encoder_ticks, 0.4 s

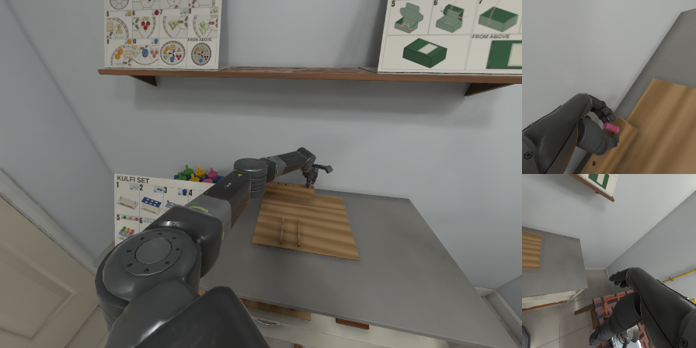R joints 126 49 -63 102 96 -116 55, 352 -234 587, 0 0 -100, 100 0 0, 96, tips 15 -12 123, 21 106 124, 4 106 125, -13 107 122, -28 104 102. L joints 75 36 -82 34 73 -43 19, 680 443 101, 0 0 -100, -96 -26 0, 24, tips 15 -27 125, 24 -66 126, 6 -66 126, -9 -41 66, -21 -39 59. Torso joints 388. Base. Head 50 35. Camera 49 68 656, 52 63 -58, 77 -64 0
3487,2608,1331,3214,3141,730,2671,96,15,-12,123,21,106,124,4,106,125,-13,107,122,-28,104,102,2897,2454,1111,2432,2873,1559,2264,24,15,-27,125,24,-66,126,6,-66,126,-9,-41,66,-21,-39,59,388,0,0,2048,2621,2452

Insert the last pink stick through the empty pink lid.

3487,2608,1331,3214,3141,730,2671,96,15,-12,123,21,106,124,4,106,125,-13,107,122,-28,104,102,2897,2454,1111,2432,2873,1559,2264,5,15,-38,124,24,-55,125,6,-57,125,-9,-41,65,-22,-40,59,388,0,0,2048,2621,2451
